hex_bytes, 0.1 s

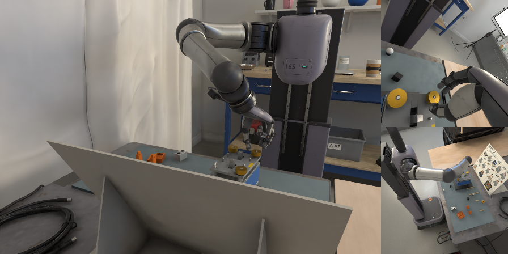R 167 257 654, -1 100 0, 95 1 32, 28, tips 12 20 104, 20 60 106, 5 60 106, -8 35 49. Base. Camera 1146, 0 31 95, 100 0 0

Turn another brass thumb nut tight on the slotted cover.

7F98007FD80681157AA5B8008008008008008008008008008017F5822800800800
